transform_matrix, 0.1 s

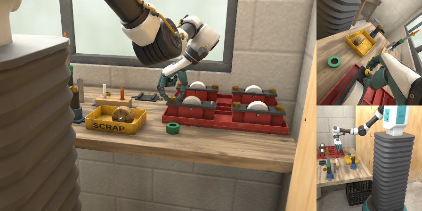R 457 -358 81, 1 0 -100, -8 100 0, 30, tips 15 24 124, 24 69 125, 6 70 125, -10 40 66, -21 39 59. Base. Camera -547 -434 406, 93 12 -34, 13 -99 1
matrix: -0.997 -0.077 0.008 0.457 -0.077 0.997 -0.004 -0.358 -0.008 -0.005 -1.000 0.081; gripper: 0.030; thumb: 0.015 0.024 0.124; index: 0.024 0.069 0.125; middle: 0.006 0.070 0.125; ring: -0.010 0.040 0.066; little: -0.021 0.039 0.059
base: 0.000 0.000 0.000

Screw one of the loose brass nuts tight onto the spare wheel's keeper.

matrix: -0.952 -0.306 -0.004 0.457 -0.306 0.952 0.000 -0.356 0.004 0.002 -1.000 0.082; thumb: 0.014 0.024 0.124; middle: 0.006 0.069 0.125; ring: -0.010 0.041 0.066; little: -0.021 0.039 0.060
